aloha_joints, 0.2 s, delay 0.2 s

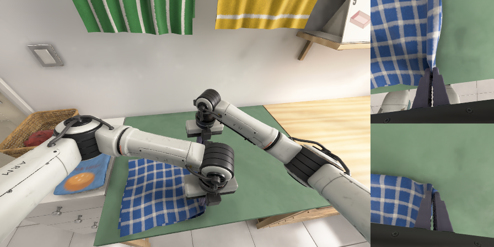R joints 57 15 -60 83 -126 103 47, 497 -67 841, 3 1 -100, 14 -99 0, 5. L joints 73 2 -94 106 -107 91 112, 289 -61 841, 0 1 -100, 13 -99 -1, 4. Torso joints 372. Base. Head 0 45. Camera 151 0 1344, 71 0 -71, 0 -100 0
[1.275, 0.030, -1.644, 1.847, -1.876, 1.589, 1.962, 0.03, 0.996, 0.255, -1.045, 1.452, -2.199, 1.790, 0.827, 0.04, 0.372, 0.000, 0.000, 0.000, 0.001, 0.784]

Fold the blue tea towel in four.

[1.293, 0.108, -1.613, 1.956, -1.861, 1.591, 1.982, 0.01, 1.098, 0.231, -1.141, 1.475, -2.131, 1.792, 0.929, 0.02, 0.372, 0.000, 0.000, 0.000, 0.001, 0.783]
